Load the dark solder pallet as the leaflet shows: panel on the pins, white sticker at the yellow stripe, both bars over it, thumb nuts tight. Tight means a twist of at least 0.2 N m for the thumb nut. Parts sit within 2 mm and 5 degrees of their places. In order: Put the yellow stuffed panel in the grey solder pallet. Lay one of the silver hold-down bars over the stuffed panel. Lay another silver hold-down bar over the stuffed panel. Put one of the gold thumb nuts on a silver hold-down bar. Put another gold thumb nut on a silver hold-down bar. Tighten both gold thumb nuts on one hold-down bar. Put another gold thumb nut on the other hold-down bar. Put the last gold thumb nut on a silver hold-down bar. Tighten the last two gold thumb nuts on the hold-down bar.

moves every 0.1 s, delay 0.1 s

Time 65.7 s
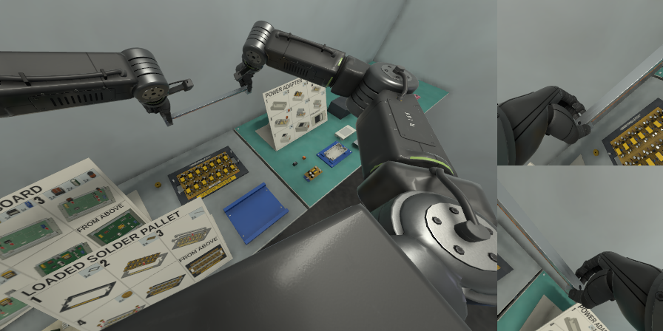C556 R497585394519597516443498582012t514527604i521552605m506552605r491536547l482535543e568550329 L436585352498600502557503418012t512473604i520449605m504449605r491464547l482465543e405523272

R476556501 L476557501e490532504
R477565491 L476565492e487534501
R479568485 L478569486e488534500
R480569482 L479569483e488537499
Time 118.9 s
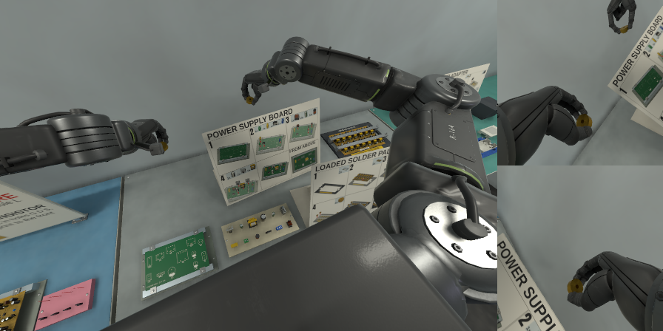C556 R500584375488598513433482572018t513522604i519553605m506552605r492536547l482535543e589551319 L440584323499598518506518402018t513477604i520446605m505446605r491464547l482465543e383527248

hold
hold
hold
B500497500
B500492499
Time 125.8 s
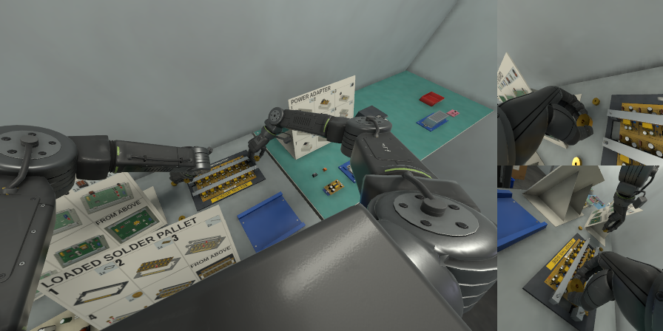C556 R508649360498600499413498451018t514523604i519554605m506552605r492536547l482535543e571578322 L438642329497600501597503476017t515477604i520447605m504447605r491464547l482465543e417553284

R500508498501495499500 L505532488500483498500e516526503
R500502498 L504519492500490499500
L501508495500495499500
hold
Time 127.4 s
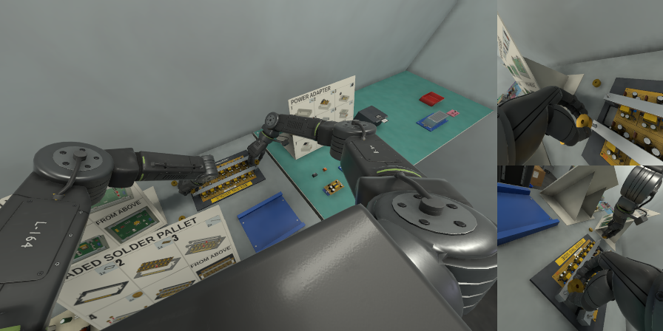C556 R508655360500600500418500443018t512523604i519554605m506553606r492536547l482535543e566580323 L440655325500600500600500499018t512477604i521447605m506446605r491464547l482465543e423562285

R498510499 L497509500
R498509498 L499509499t504474490i496516493m500510496
R499509498 L500509499t503479493i497513495m500508497
L500507499
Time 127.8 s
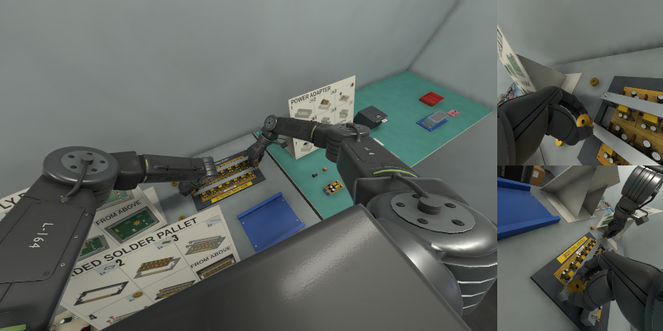C556 R507659360500600500418500443018t512523604i519554605m506553606r492536547l482535543e564582322 L440658326500600500600500499019t515477604i519446605m506446605r491464547l482465543e424565285

Lt501479493m500507498
Lt501476491i498516494
R499500499 Lt501473490i497517494m499509497
Lt502471488i497518493m499510496
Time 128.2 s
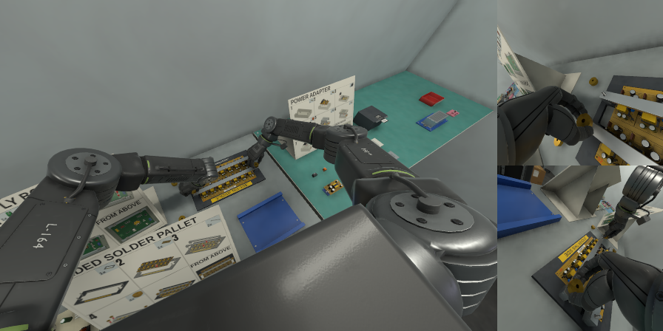C556 R507660361500600500418500443018t512523604i519554605m506553606r492536547l482535543e562583322 L439659326500600500600500499019t515477604i521446605m506446605r491464547l482465543e424566285

Lm499511496
Rt504528488
L499499498t501472488
L499496497
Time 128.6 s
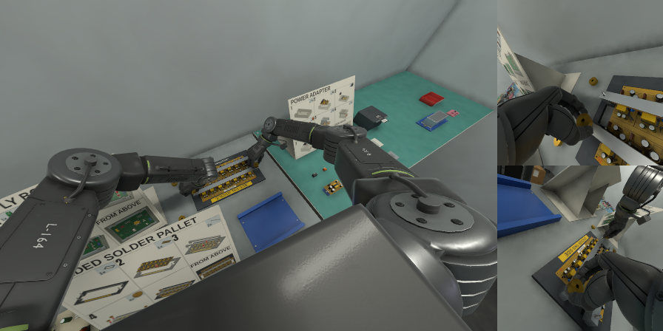C556 R507661361500600500418500443018t512523604i519554605m506553606r492536547l482535543e562583322 L439659326500600500600500499018t515477604i521446605m505446605r491464547l482465543e424566285

L500495497
L500496496
L501498496t501476491i496517493m500511495
L500501497t501481494i496515495m500509497
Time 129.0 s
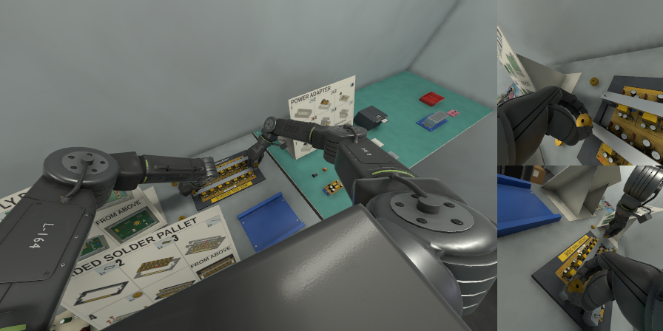C556 R507660360500600500418500443018t513523604i519554605m506553606r492536547l482535543e563583322 L440658325500600500600500498018t514476604i521446605m506445605r491464547l482465543e424565285

L500504498i497514495
R500499498 L500506499m500508497
L500505498t502479493i499513496
hold
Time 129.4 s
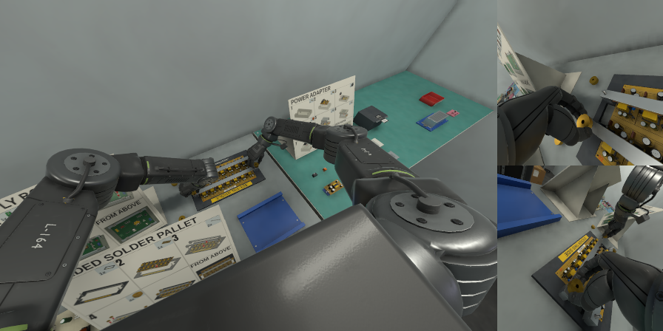C556 R507660360500600500418500443018t513523604i519554605m506553606r492536547l482535543e563583322 L440659325500600500600500499019t512478604i519446605m506446605r491464547l482465543e424566285

hold
hold
hold
Re497504498
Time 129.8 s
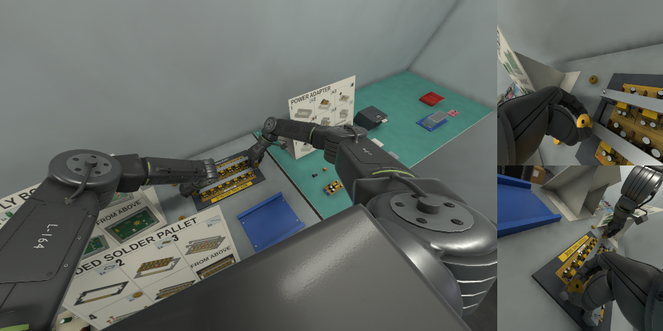C556 R507661360500600500418500443018t513523604i519554605m506553606r492536547l482535543e563583322 L440660325500600500600500499019t512478604i520446606m506446605r491464547l482465543e424566285

Re497510495
Re496516492
Re495520490
Re494521489
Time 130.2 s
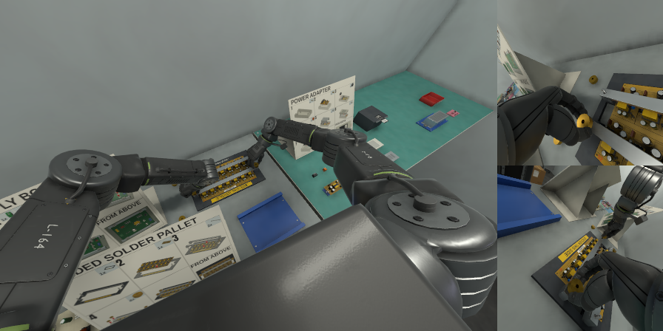C556 R507661360500600500418499443018t513523604i519554605m506553606r492536547l482535543e563586321 L440660325500600500600500499019t512478604i520446606m506446605r491464547l482465543e424567285

Re493521488
hold
hold
Lt504479493i497514495
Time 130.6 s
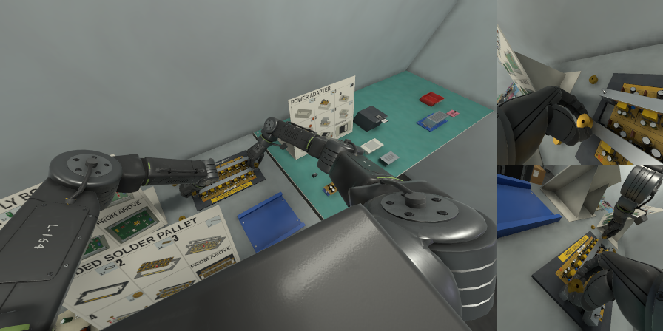C556 R507661360500600500418499443018t513523604i519554605m506553606r492536547l482535543e562592317 L440660325500600500600500499019t512478604i520446606m506446605r491464547l482465543e424567285

hold
hold
R500501498 L500502499500501500500t502483495i499511496m499506497
R500503498500504500500t503524491i499487495m498488494 L500504499t500493499i500504499m500502499
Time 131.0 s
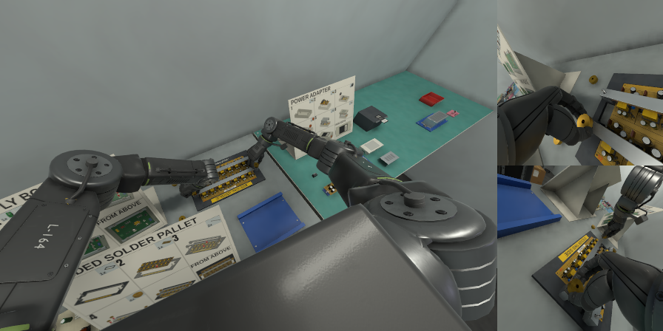C556 R507661360500600500418500443018t513523604i519554605m506553606r492536547l482535543e562593317 L440660325500600500600500499019t514478604i519446606m506446605r491464547l482465543e424567285

R501503498500521500500t503521493i499489496m498489495e518502493 L500504499t499500500i500499500m500499500
R501502498500541500500t503519494i499490497m499491496 L500503499t500501500m501499500
R502500498500557500500t502517495i499492498m500493498 L501502499501497500500t500502500i500498500m500498500
R502500498500565500500t502516495 L501501499500492500500t500502500i500498500m500498500
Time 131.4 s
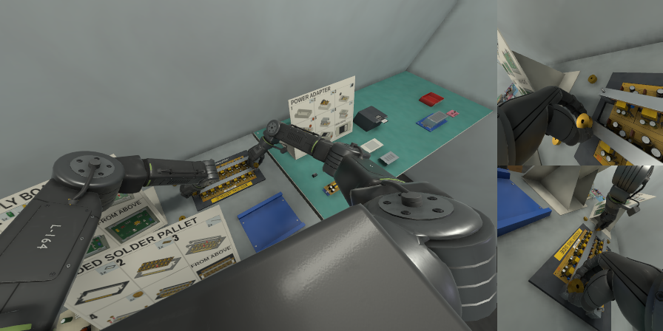C556 R508662361500600500407500464018t512522604i520554605m505552605r492536547l482535543e566593315 L440662325500600500600500498023t513480605i519444606m506444605r491464547l482465543e425568285

R502500497500568500500t503515496i499493498m500493498 L501500499500486500500t500505500i500494500m500494500r500500501l500500501e508505501
R501500496501568501500e535503476 L500499499500481500500i500493500m500492500r500501504l500500502e512503503
R500500495501568502500t503513497 L499499500500484500500i500495500m499495500r500501503l500501502
R499500495501568502500t503512497 Lt499501500i500498500r500501505l501502504
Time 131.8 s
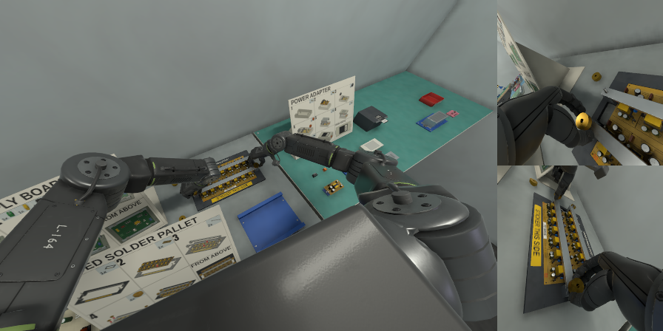C556 R508662361503600499403503525018t512523604i521555606m505554606r492536547l482535543e580593308 L440662325500600500600500509032t513483605i519439606m506438605r491464548l482465544e427569285

R498500496502569502500 L500499499m499501500r500500503l500501503
R498499498502569501500 Lm500501500r500499503l500500503
R498499499503570501500 Lr500500502l500500502
R498499499502569500500t505513497i498493498
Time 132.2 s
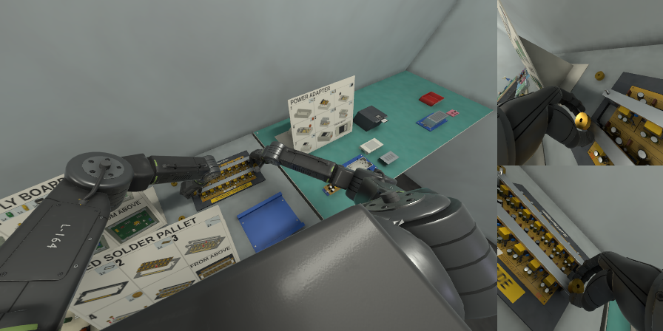C556 R507662360501600498451502587019t511523604i521554605m505554606r492536547l482535543e581601299 L440662326500600500598500518035t512485605i519437606m505437605r491465553l482467548e428569285

R498499499502560500500
R497499499502550500500 Lr500501501l501500501
R494497501502540500500e434537464
R496498500502536500500e410541445
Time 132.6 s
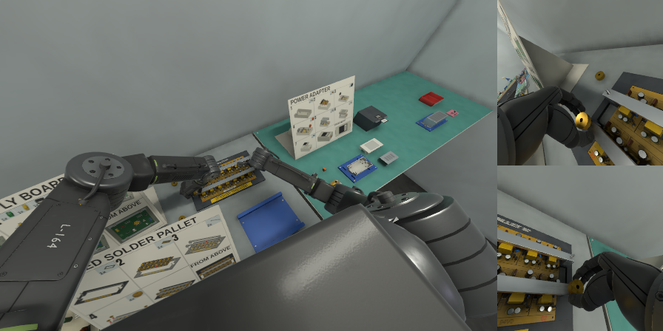C556 R507662360500600500510500599019t511522605i520553605m505553606r492536547l482535543e568613292 L440662326500600500598500518035t512485605i519437606m505437605r491466555l482467549e428569286

R499500498500533499500e400535440
R505501495499531498500e409518453
R505502494499523498500e436505472 L499499498501500500500
hold
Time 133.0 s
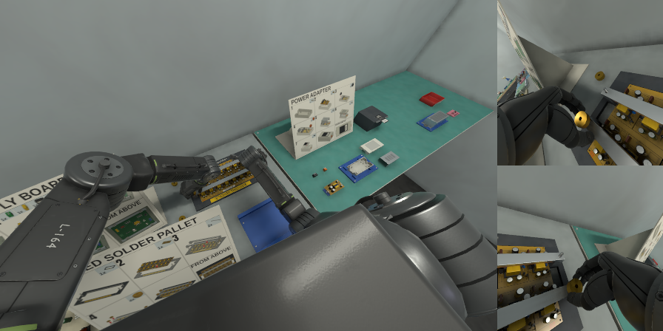C556 R507661361499600500543500590019t514522605i520554606m505552606r492536547l482535543e543623277 L440662325500600500598500518035t512485605i519437606m505437605r491466555l482467550e428569285

L501499499
hold
R501500498500501499500t499513496m500495498
hold
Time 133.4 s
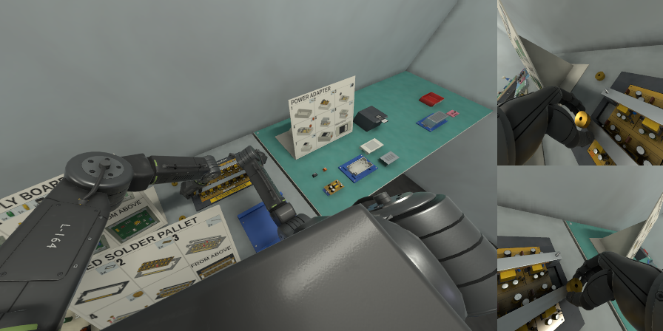C556 R507662361500600500550500587018t516522605i521554605m505551606r492536547l482535543e534623274 L440662326500600500598500518035t512485605i519437606m505437605r491466555l482467550e428569286

Rt498511497i499493498m500497498 Lt500498500i501504500m500502500
Rt500505499i499497499m500498499 L499499499t500492500i501507500m500508500
R501500499500501500500t500499500i500501500m499500500 L497499498500501500500t500489500i500507500m500511500
Rt500499500m500501500 Lt500495500i500508500m500501500
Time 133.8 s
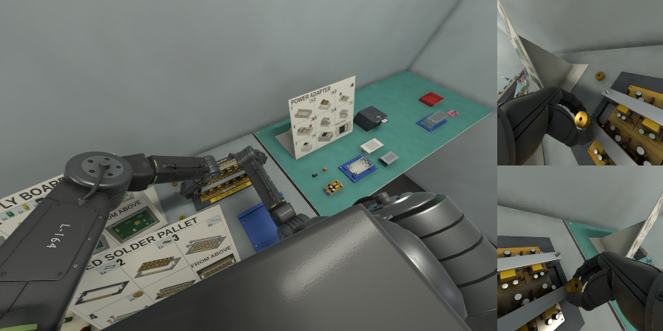C556 R507662360500600500550500586019t515522605i521555606m505552605r492536547l482535543e534623274 L440662326500600500598500518029t512482605i520440606m505440606r491466555l482467550e428569285

R501500499500500500500t500498500i500502500m500502500 Lt500496500i500501499
R500500499500483500500t500498500i500502500m500503500 L499500499t500496499i500504499m500504499
R500500499500462500500t500496500i500504500m500505500 L500500499500502500500t501491497i499506498m500508498r500500498l500500499
R500499498500443500500t499494500i500506500m500509500r500498502l500499501e567500507 L500500499500518500500m500507498l500500498
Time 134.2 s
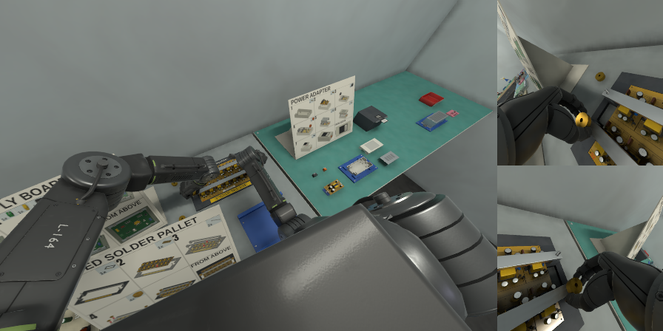C556 R507662360500600500545500589024t515519605i521557606m505555606r492536547l482535543e534623273 L439662325500600500599500517021t512477605i520444606m506443606r491466555l482467550e427568285

R501499497500433500500t498497500i499505500r500498505l500498504 L501499499500539500500t501490497r500500497
R502499497500429500500t498499500r500499504l501498505e586483527 L501499498500557500500l501500498e470489492
R502499497500427501500r500500503l501499504 L501499498500567500500t501489497r500500498l501500498e455499482
R502499498500427501500t499501500r500500502 L501500497500571500500t501488497i499506498m500506498r500500498e443510471
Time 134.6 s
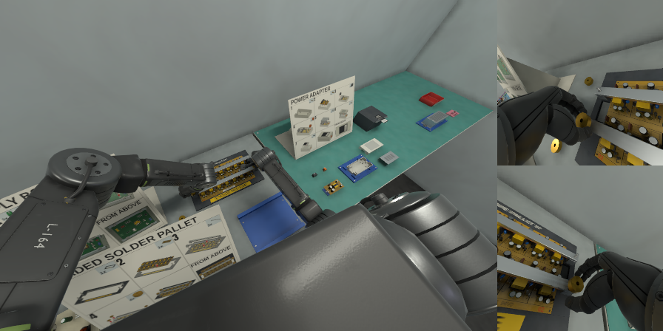C556 R507662360501600500478500598035t514515605i520563606m505563606r492534551l482533547e555623277 L439662326500600500598500478020t513477604i520444606m506444605r491466552l482467547e424566285

R502498499499427502500l500500501 L501499497500572499500t501487496i499507498r500500498l500500498e438517461
R503498500499428502500r500500502l500500501e534461550 L501499497501572499500r500500498e438519453
R504497501499428502500l500500501 L500499498501572499500t501488497m499507498r500500498l500500498e444513453
R504497502500428502500r500500502l500500501 L499499498502573499500r500499498e453505458
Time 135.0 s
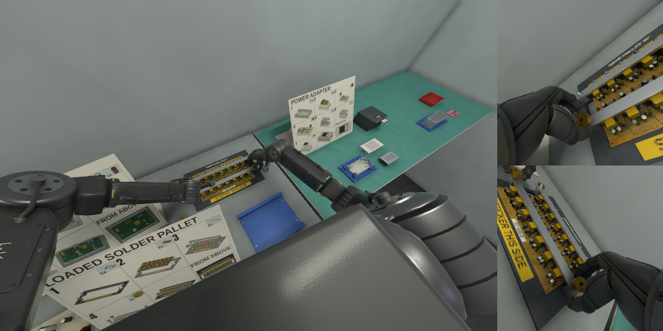C556 R507663360502600500421502562034t513516605i520563606m505563606r492534553l482533548e574612290 L439662325500600499563499423019t513476604i520444605m506444605r492466550l482467545e406569275

R502496502500428503500r500500502l500500501 L499499498502573499500e465496468
R500496502500438503500 L499499498502573499500
R498495500499452503500i500499500e471481534 L499499499501572499500
R498496499499470502500e480486524 L500498500501562499500r500499499l500499499
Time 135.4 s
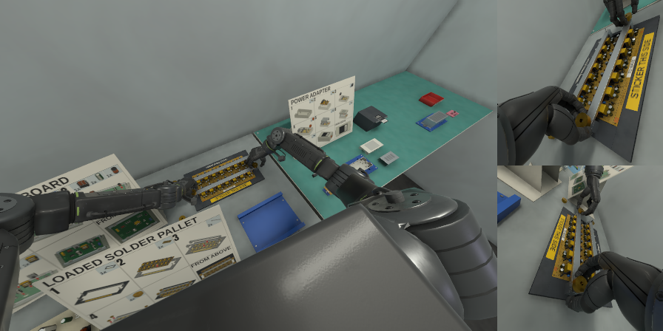C556 R508663360501600500400501492035t513516605i520563606m505563606r492534555l482533550e570604304 L439662325499600499491499400019t513477604i520445605m505445605r492466548l482467544e394569265

R499497499500484501500 L502498501501548499500
L502498501500529499500
L502498500500515499500
L502498500
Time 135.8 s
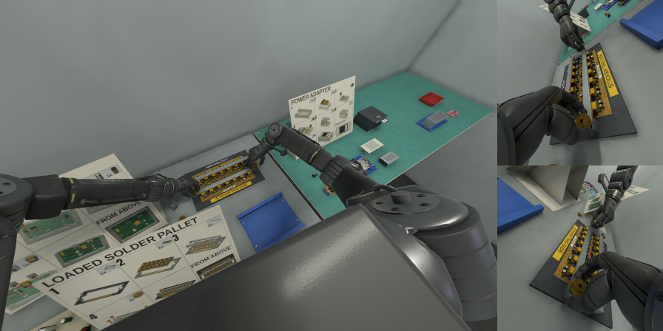C556 R507662360499600500406499466034t513516605i520562606m505563606r492534556l482533550e566601309 L440662325500600500436500423019t513478605i520446605m504446605r492465548l482466543e397561269

L501498500500502500500
hold
hold
R499499500t500502500i500497500m500498500 L501499500t500488497i499504499m501503498r500499499l500499500
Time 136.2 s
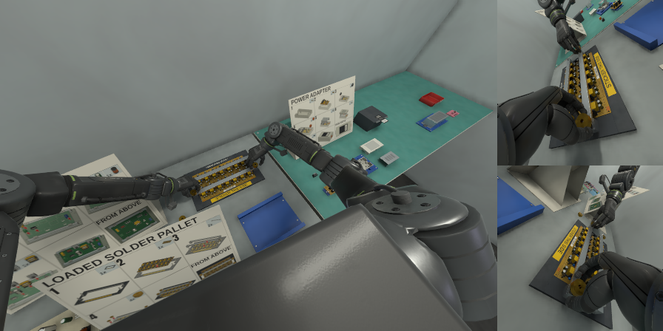C556 R508662360499600500406500466034t513516605i520562606m505563606r492534556l482533550e566601309 L440662325500600500434500425020t513478605i520446605m505446605r492465548l482466543e398560270

R498499501500501500500t500508500i500494500m500492500 L501499500500500500500t500495499i500502500m500501500
Rt500511500i500494500m500489500e497496505 Lt500501500i500499500m499500500r500501500l500501500
Rt500505500i500494500m500494500 L501499500500497500500t500501500m499499500r500501501l500501500
Rt500501499i500498499m500499499 L502500500500478500500t500501500i500498500m500498500
R500500499500504500500t500506498i500497499m500497498r500500499 L501500499500457500500t500501500i500497500m500497500
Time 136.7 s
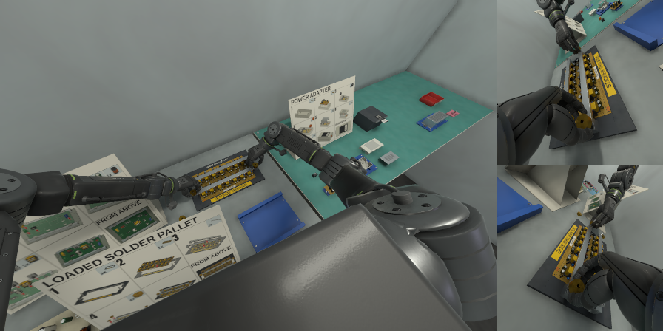C556 R507662361499600500406500467022t513522605i520557606m505556606r492534556l482533550e565600310 L440662325500600500433500425022t513480605i520445605m504445606r492465547l482466543e398559271

R501500499500522499500t500511497i499495499m500495498r500500497l500500498 L500500498500440500500t500503500i500495500m500495500e483542470
R501499499500542499500t500511497i499495499l501500498 L499499497500431500500t501503499i500495500m501494500r500500503l500500501e492546475
R502499498500559500500t500509498 L498498497500427500500t500502499i500496500r500501503l501501504
R502499498500567501500t502509498r500500498l501500498 L499498497501426501500e519540500
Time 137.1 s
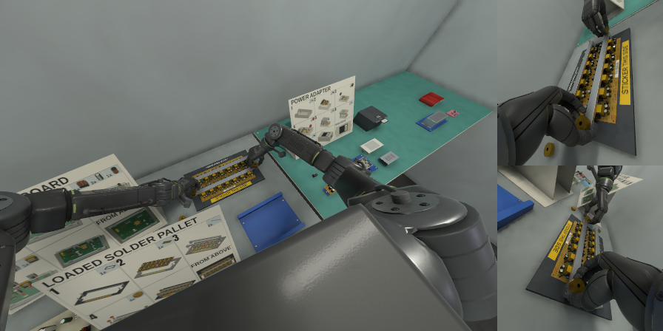C556 R507662361500600500403500477020t512523604i520556606m505555605r492534554l482533549e569601308 L441662326500600500469500405030t513483605i520441605m504441605r492465548l481466543e394569264

R501499498501570502500t502510497i499494498m500495498r500500498e523518463 L500499498501426501500t500499500r500502503
R500499497501571502500t503510497i499492498m500493497r500500498l500500498 L501500498500426501500e539528521
R499499498502572502500r500500498l500500498 L503501498499426501500r500500502l500500501e550500542
R499498498502573501500i499493498r500500498 L502500498499426501500r500500502l500500501e562473557
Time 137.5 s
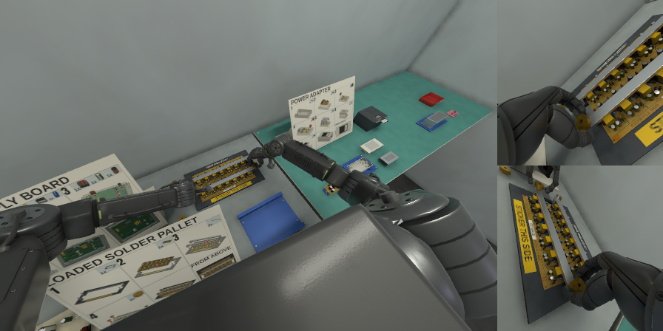C556 R507662361501600499415502552019t512524604i520556605m505556605r492534551l483533546e578605297 L440662326501600500553499415034t513484604i520438605m505438606r492467552l482467547e400580265

R499498499502573500500t503511497m500494498r500500498l500500498 L500498499500426502500l500500501e569459560
R500498499502573500500 L497496501500428503500l500500501e569463549
R500498499501571499500 L496494501500440503500r500499501l500500501e556476533
R499497499502568499500t503512497r499501499l500501499e423521479 L497494501500454502500l500500501e540487519
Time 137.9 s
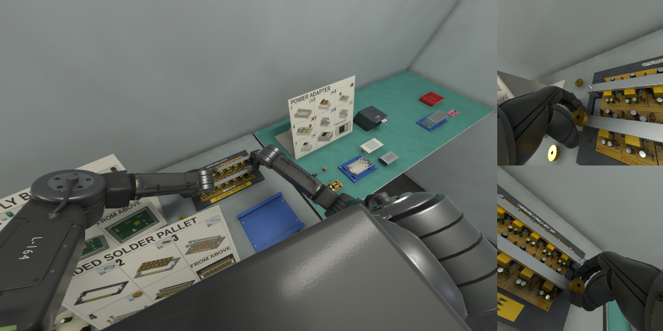C556 R506662361500600499473501596019t512523604i520555605m505555605r492534549l482533544e566617285 L440663325502600499597498476034t513484604i520438605m505437606r492467554l482467548e418572281

R500497499501558499500e415515476 L498496501500471502500l500500501e525494510
R501498499501546499500e417508475 Ll500500501
R502499497500530499500e436503480
R502499496500517498500m500497499r500501499l500501500
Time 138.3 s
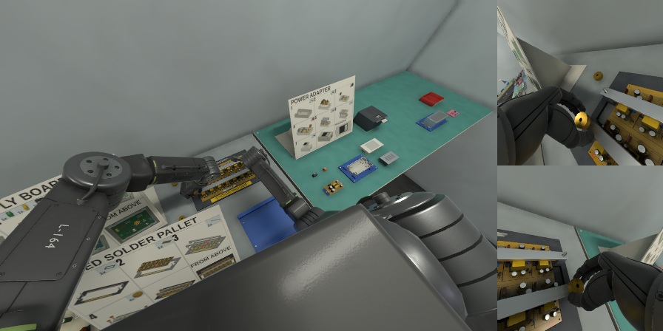C556 R507662361499600500532500595019t513523604i520555605m505554605r491534548l482534543e543623277 L440662326500600500599500515034t513484604i520438605m505437606r492466555l482467549e428569285

hold
hold
hold
hold
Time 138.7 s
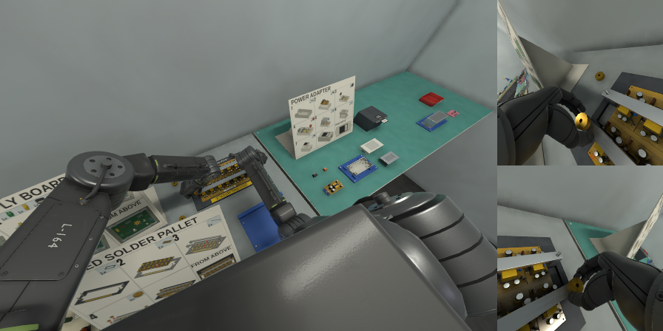C556 R508662361500600500550500586019t514523604i520556605m505554605r491535547l482535543e534623274 L440662326500600500598500518034t513484604i520438605m505437606r492466555l482467550e429569286

Rt501511497r500501500 L499499498t500499500i500501500m500502500
R500499499500501500500t500505499i500497500m500499500 L499499497500501500500t500494500i500507500m500507500
Rt500499500i500501500m500501500r500499500 Lt500491500i500509500m500508500
R501499499499498500500t500499500i500501500r500499500 Lt500495499i500502499m500502499
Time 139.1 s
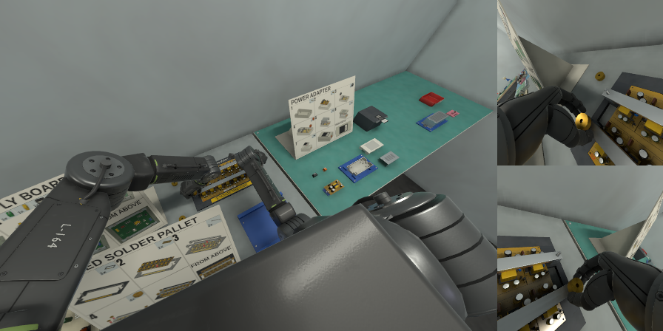C556 R508662361500600501551499586020t514523604i520556605m505554605r491536547l482535543e534623274 L440662326500600500598501518030t513482604i520440605m505440606r492466555l482467550e429569286

R501500498499480500500t500499500i500502500m500502500 Lt500491498i499503499m500504498r500500498l501500498
R500500498500459500500t500498500i500502500m500503500e543504500 L500500499500504500500t501488497i499505499m500505498
R500499498500442500500t500496500i500504500m500504500e570499508 L500500499500521500500i499505499r500500497e486500496
R501499497500433500500t499495500i500504500m500505500r500500503l501498502 L500499499500542500500t501488497i500505499m500505499l500500498
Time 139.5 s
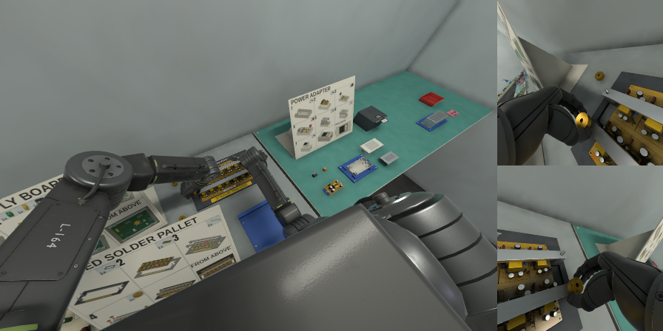C556 R508662361501600500530500595025t514520604i520558605m505557605r492535547l482535543e538624273 L440662325500600500599500515020t513477604i520444605m505445605r492466553l482467548e428568286

R501499497500430501500m500504500r500499503l500499502 L501499498500559500500t501490498m500504499r500500498e462494487
R501499497500429501500m500503500r500499506l500499504 L501500498500568499500t500488497r500500498l500500498e453501480
R501499498500429501500 L501500498500571499500i499506499m500505499r500500498l501499498e443506470
R501498499500430501500 L501499497501572499500m500505498r500500498e441511463
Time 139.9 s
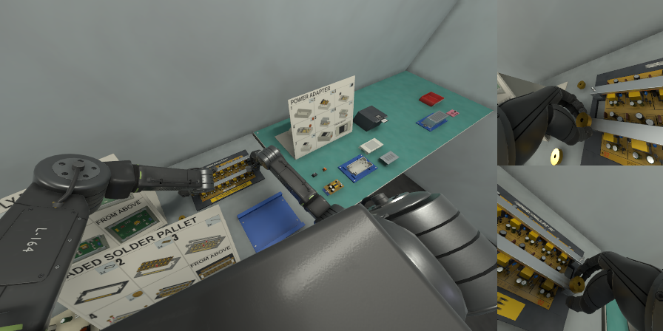C556 R507662361502600500458500591033t513516604i520562605m505562605r492534552l482534546e561621280 L439662325499600499591500458020t513477604i520444605m505445605r492466551l482467546e419567283

R503498500499430502500r500500502l500500501 L500499497501572499500i499506498r500500498l500499498e441514456
R504498501499430502500l500500501 L500499497501573499500e446512454
R504497502499430502500l500500501 L499499498501573499500
R502496502499432502500r500500501l500500501 L499499498501573499500r499499499l500499499e467493471
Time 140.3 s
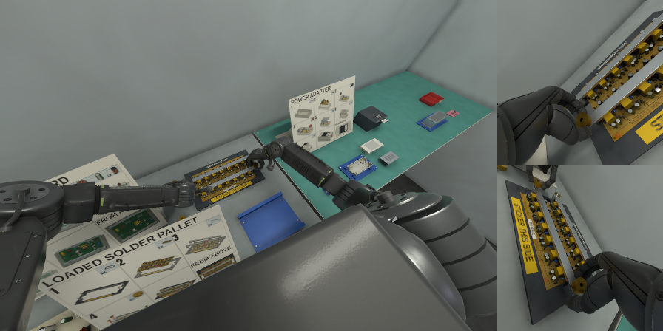C556 R508663360502600500408502538034t513516604i520562605m505562605r492534555l482534548e575610294 L440662325500600499536499407020t513476604i520444605m505445605r492466549l482466544e402570271

R500496501500443503500 L499499498502573499500
R498496500499456503500l501500501 L499499498501570499500
R498497499500473502500 L500498499501559498500
L502498500501544499500t501489497r500499499
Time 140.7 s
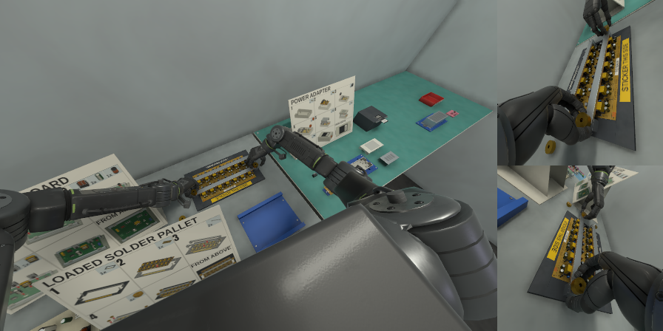C556 R508662361500600500402500480034t513516604i520562605m505562605r492534556l482534549e569603305 L440662325499600500462499408019t512477604i520444605m505445605r491465548l482465543e394566265

Rl500499501 L502498501500526499500
hold
L501498500500505500500
hold
